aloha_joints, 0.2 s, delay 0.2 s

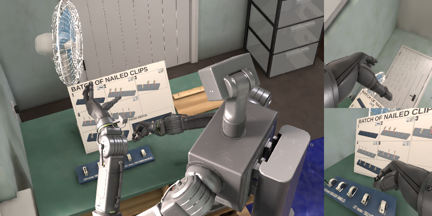R joints 10 36 -39 113 -4 -52 108, 518 -127 100, 42 59 -69, 82 -58 0, 0, tips 12 34 105, 14 47 105, 5 37 61, -8 34 54, -17 33 49. L joints 40 32 -25 135 29 -47 100, 483 36 525, 28 -96 -5, -89 -24 -38, 81, tips 13 10 103, 18 -89 104, 3 -89 105, -11 -90 102, -24 -88 86. Torso joints 760. Base. Camera -256 835 1550, 38 -58 -72, -86 -51 -4
[0.702, 0.562, -0.435, 2.362, 0.498, -0.813, 1.741, 1.00, 0.013, 0.010, 0.103, 0.018, -0.089, 0.104, 0.003, -0.089, 0.105, -0.011, -0.090, 0.102, -0.024, -0.088, 0.086, 0.183, 0.627, -0.685, 1.968, -0.073, -0.912, 1.882, 0.00, 0.012, 0.034, 0.105, 0.014, 0.047, 0.105, 0.005, 0.037, 0.061, -0.008, 0.034, 0.054, -0.017, 0.033, 0.049, 0.760, 0.000, 0.000, 0.000]

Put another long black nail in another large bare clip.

[0.699, 0.563, -0.434, 2.363, 0.498, -0.811, 1.740, 1.00, 0.013, 0.010, 0.103, 0.018, -0.089, 0.104, 0.003, -0.089, 0.105, -0.011, -0.090, 0.102, -0.024, -0.088, 0.086, 0.443, 0.422, -0.853, 1.694, 0.044, -0.824, 1.726, 0.00, 0.013, 0.035, 0.104, 0.014, 0.046, 0.105, 0.005, 0.037, 0.062, -0.008, 0.034, 0.054, -0.017, 0.033, 0.049, 0.760, 0.000, 0.000, 0.000]
